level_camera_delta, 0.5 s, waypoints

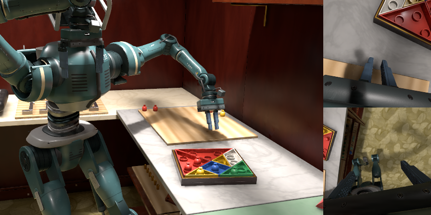R -221 201 1087, 0 100 0, -66 0 -75, 110. L 239 521 1577, 14 90 -41, -95 0 -31, 19. Base. Camera 600, 1 27 96, 100 -3 0

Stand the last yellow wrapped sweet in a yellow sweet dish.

R500500500 L545501679500457500500 B500500500
